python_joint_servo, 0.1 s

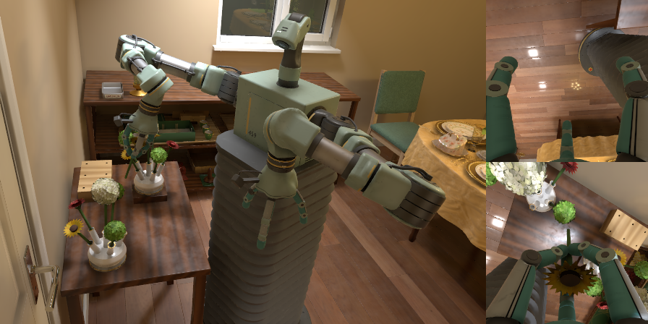R joints 111 51 -101 135 -130 111 -14, 410 -249 322, 26 -15 -95, -49 -87 1, 3, tips 0 -6 146, 10 5 145, -10 5 145. L joints 103 61 -78 129 -118 131 -67, 354 281 378, 0 0 -100, 0 -100 0, 142, tips 0 82 147, 71 -41 147, -71 -41 147. Torso joints 441. Base. Camera 930 727 940, -62 -60 -50, -73 67 10
right.servo_j([1.930, 0.898, -1.770, 2.359, -2.267, 1.942, -0.248])
right.gripper.move(0.003)
right.move_thumb(0.000, -0.006, 0.146)
right.move_index(0.010, 0.005, 0.145)
right.move_middle(-0.010, 0.005, 0.145)
left.servo_j([1.800, 1.072, -1.360, 2.245, -2.053, 2.288, -1.175])
left.gripper.move(0.142)
left.move_thumb(0.000, 0.082, 0.147)
left.move_index(0.071, -0.041, 0.147)
left.move_middle(-0.071, -0.041, 0.147)
torso.move(0.441)
base.move(0.000, 0.000, 0.000)

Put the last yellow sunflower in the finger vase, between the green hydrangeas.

right.servo_j([1.834, 0.695, -1.795, 2.349, -2.400, 1.924, -0.095])
right.gripper.move(0.000)
right.move_thumb(0.000, -0.002, 0.144)
right.move_index(0.005, 0.003, 0.143)
right.move_middle(-0.005, 0.002, 0.143)
left.servo_j([1.800, 1.072, -1.359, 2.245, -2.052, 2.287, -1.174])
